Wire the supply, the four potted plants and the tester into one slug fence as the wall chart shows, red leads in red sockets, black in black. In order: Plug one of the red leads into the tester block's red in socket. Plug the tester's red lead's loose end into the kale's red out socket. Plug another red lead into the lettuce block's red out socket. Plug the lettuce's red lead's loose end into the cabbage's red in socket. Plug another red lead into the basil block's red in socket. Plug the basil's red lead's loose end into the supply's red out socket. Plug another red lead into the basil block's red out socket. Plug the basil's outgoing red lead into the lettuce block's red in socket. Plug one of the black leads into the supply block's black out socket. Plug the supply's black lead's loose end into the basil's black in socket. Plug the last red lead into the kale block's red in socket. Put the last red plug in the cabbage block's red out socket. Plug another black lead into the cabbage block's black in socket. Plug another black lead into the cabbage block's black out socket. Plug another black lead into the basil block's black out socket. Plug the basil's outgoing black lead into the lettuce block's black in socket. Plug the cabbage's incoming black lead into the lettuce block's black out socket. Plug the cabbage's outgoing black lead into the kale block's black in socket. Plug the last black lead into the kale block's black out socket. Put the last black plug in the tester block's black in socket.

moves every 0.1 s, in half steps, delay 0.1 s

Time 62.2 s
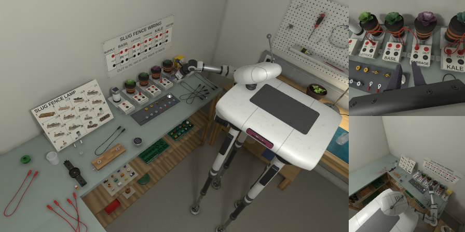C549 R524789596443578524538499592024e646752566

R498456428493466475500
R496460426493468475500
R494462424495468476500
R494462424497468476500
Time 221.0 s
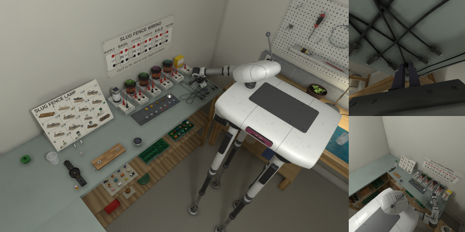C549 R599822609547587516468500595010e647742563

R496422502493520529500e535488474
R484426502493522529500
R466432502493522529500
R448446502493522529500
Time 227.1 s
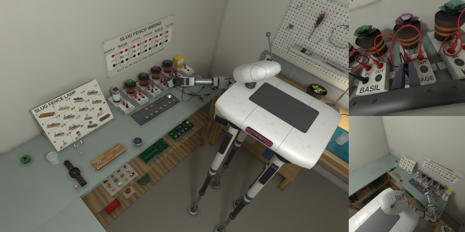C549 R513812612441555558570500571010e637774571

R500514500e500502500
R500516500
R500514502
R500508502500500500500
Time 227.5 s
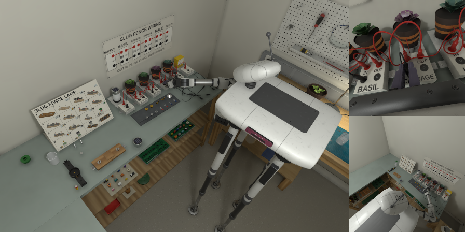C549 R513814612440555558570500571010e638774571

hold
hold
R498516502
R498524502
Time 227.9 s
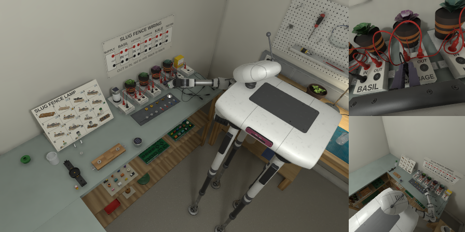C549 R513814612440555559570500572010e638775571

R498528502
R498530502
R500524502
R500522502
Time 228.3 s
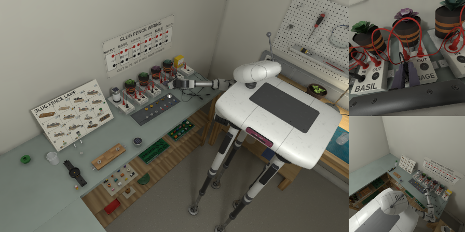C549 R513815612439553559570500572010e638778571

R498514502
R498504502
R498500502
R500498502
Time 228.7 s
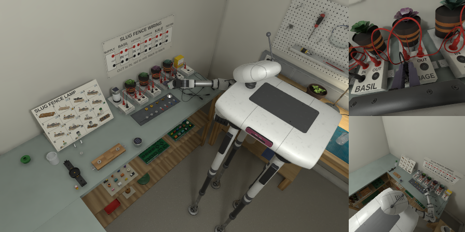C549 R513815612440555559570500571010e638777571

hold
hold
R500498502500500500514
hold
hold
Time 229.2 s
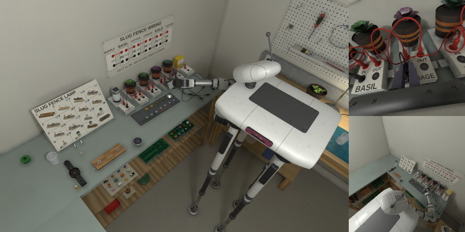C549 R513815612440555558570500572010e638776571

hold
R502498496
R507494491
R516486484e516478496
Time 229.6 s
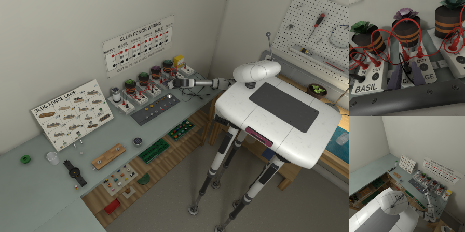C549 R513815612440555558570500572024e638776571

R526478477498498496500e523466493
R531470470493492491500e525446491
R533466468486486483500
R533466468482480478500
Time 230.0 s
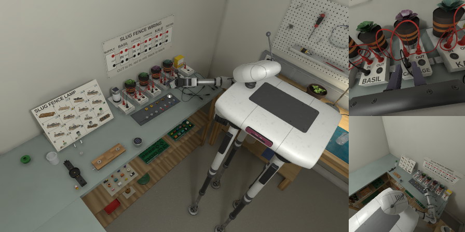C549 R518811608441558556568500573024e642769570

R531464470479478474500
R529462471481478474500
R527458471481478474500
R529458475483478472500
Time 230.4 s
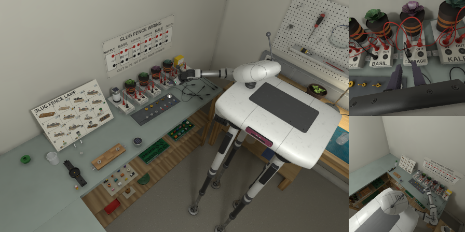C549 R524803601445574539557499582024e645749566

R534458480483478472500
R539466492485478469500
R547476505487478469500
R550486515487478469500
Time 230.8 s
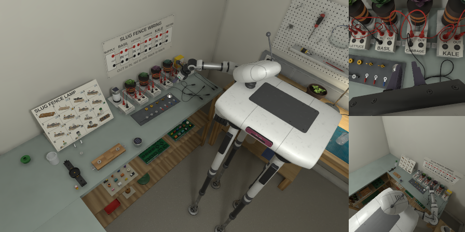C549 R532794597457588521544500590024e644738564

R551494525487478469500
R547502529491478469500
R548508533493478469500
R546510535493478469500
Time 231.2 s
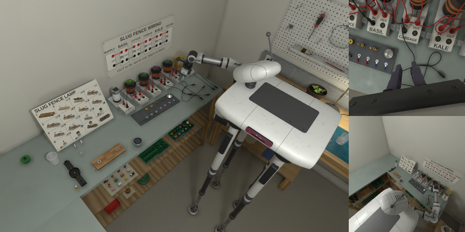C549 R542793601475597507528500596024e641737565

R548510535495480468500
R546510535497480468500
R546510535496480466500
R546514535498478466500
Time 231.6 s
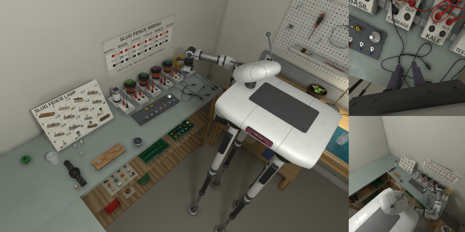C549 R552795608497600500513500599024e634735567

R546516533501478468500
R546518531501478468500
R544522531503480468500
R541530530505480467500
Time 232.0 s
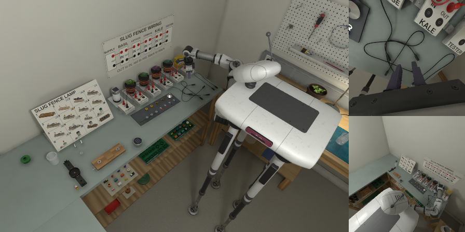C549 R562798615521598500497501600024e627734569

R537538526505478467500
R533542523505478469500
R526546519507478469500
R520542514507482475500
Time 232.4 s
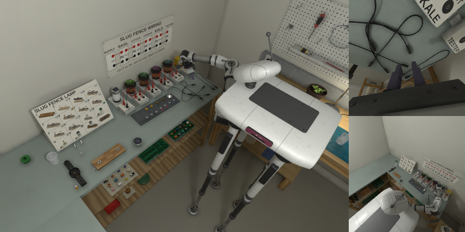C549 R570805621542590507482501598024e621735571

R511532509504490485500
R506518503503496494500
hold
hold
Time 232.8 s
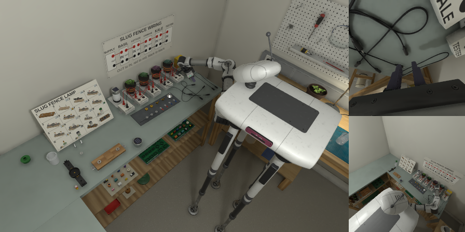C549 R573812623552584514474500596024e618737572

hold
R500524504500496500500
R501550506500494500500
R500562504498494500500
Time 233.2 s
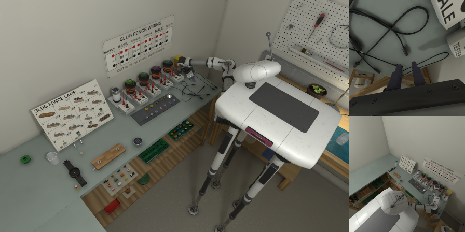C549 R573814623552584515472500596024e618738573

R500554504500496500500
R500540502500496500500
R500526500
hold
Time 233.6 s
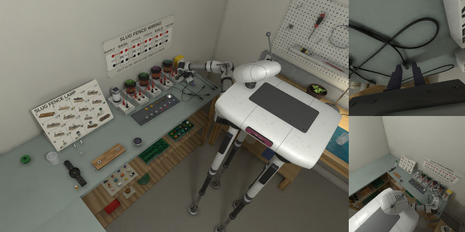C549 R573825624552584517469500595024e617744574

hold
R500510500498500500475
hold
hold
hold
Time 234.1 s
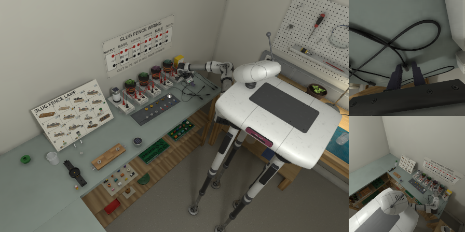C549 R573825624552584517469500595024e617744574

hold
hold
R502504498498502502500
R502496498498504504500
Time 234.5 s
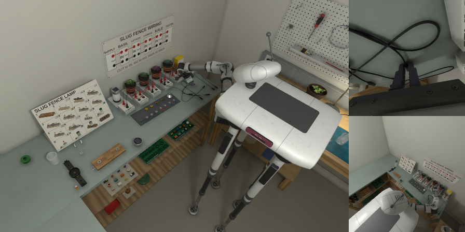C549 R573825624552584517469500595010e617744574

R502478500495508511500
R500456502494514521500
R500442502493520529500
R500436502493522531500
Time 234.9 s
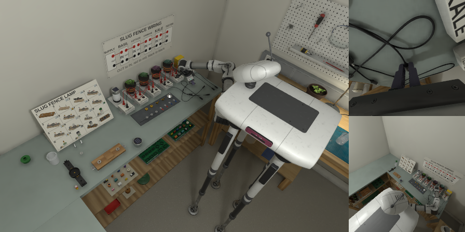C549 R573821624546588512474500597010e621743573

R496436502493524531500
R492436501493524531500
R484440500495522533500
R474444499497522532500
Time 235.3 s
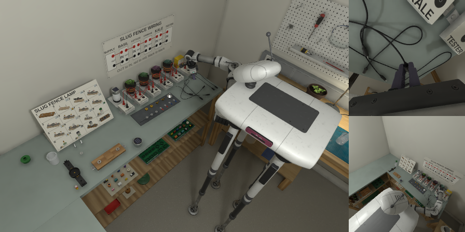C549 R573808624526597502491500600010e630739570

R464452498499522532500
R453462497501522532500
R447472496501522532500
R443478494502522534500
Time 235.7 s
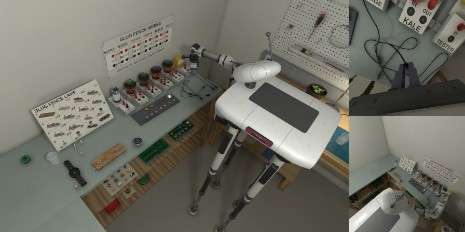C549 R565797624502600500507500600010e635738568

R441484494504522534500
R441486494505522532500
R441486494507522531500
R441486494510522533500
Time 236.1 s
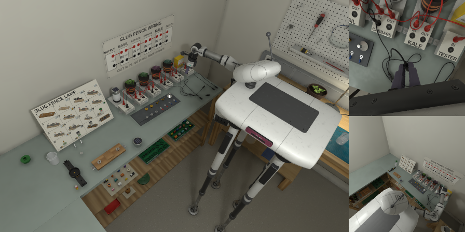C549 R553793623479598504523500597010e638740567

R441486494510524533500
R441486492511522531500
R441488492513522529500
R443488494513522529500
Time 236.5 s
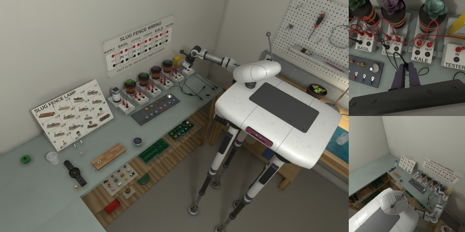C549 R541791622460590517539500592010e642742566

R443492494515522531500
R441500494515522531500
R445512494517522528500e494506505
R455530493519524526500e493520509
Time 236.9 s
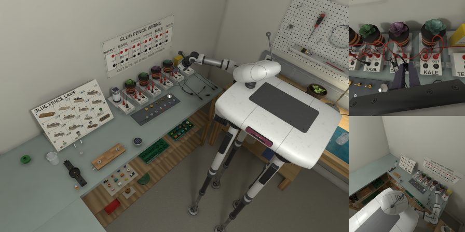C549 R528789621446577534553500585010e643742566

R469544493519522526500
R483554496519522526500
R494556499517518522500
R498556500511512513500
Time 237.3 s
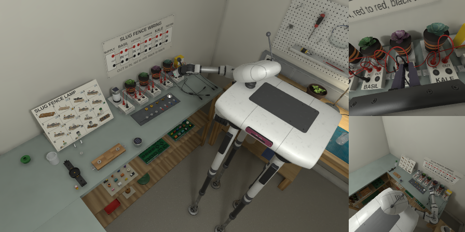C549 R521798620440561552566500575010e643751568

R500548500507506505500
R500536500e500534502
R500520500e500510502
hold
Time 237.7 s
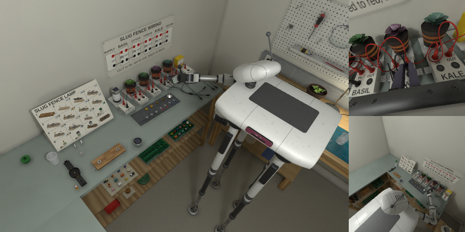C549 R521808620440554559570500571010e644766569

R500502500
hold
hold
hold
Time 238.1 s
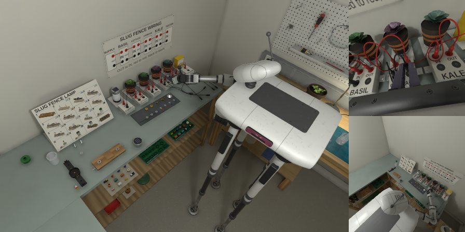C549 R521809620440554559570500571010e644766569

hold
hold
hold
hold
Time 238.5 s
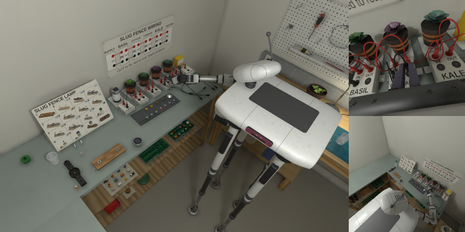C549 R521809620440554559570500571010e644766569

hold
hold
R498506500498500498500
R496512500496500496500
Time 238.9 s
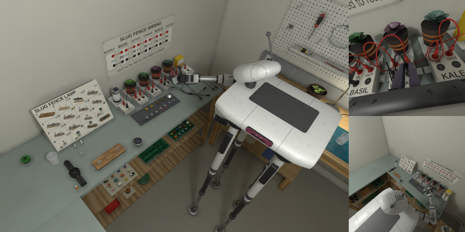C549 R521809620440554559570500571010e644766569

R496514502496500496500
R500512502
R500512500
R500512500
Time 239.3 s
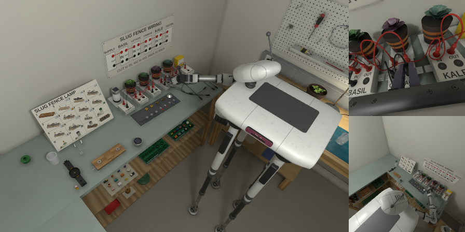C549 R520811620441556558570500571010e643765570

R500512500
R500512500
R500514500
R500512502
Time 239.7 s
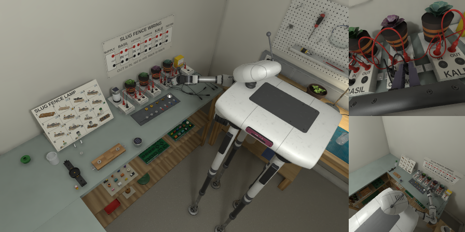C549 R520813620441556558570500571010e643767569

hold
hold
hold
R500514502
